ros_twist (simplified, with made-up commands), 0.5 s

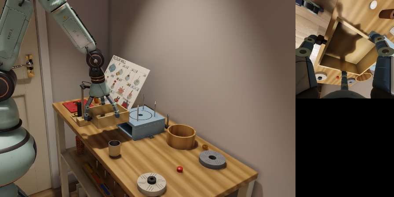R 359 -90 144, 12 0 -99, 99 1 12, 142, tips 0 -80 146, 70 38 147, -68 37 147. Base. Camera -110 -1091 641, 54 76 -36, 82 -56 5

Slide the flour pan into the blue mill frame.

twist: {linear: {x: -0.004, y: 0.004, z: -0.143}, angular: {x: -0.01, y: 0.01, z: 0.02}}
gripper: {position: 0.128}
thumb: {thumb_x: 0.000, thumb_y: 0.000, thumb_z: 0.000}
index: {index_x: -0.002, index_y: 0.002, index_z: 0.002}
middle: {middle_x: 0.000, middle_y: 0.003, middle_z: 0.002}
cmd_vel: {linear: {x: 0.000, y: 0.000}, angular: {z: 0.000}}
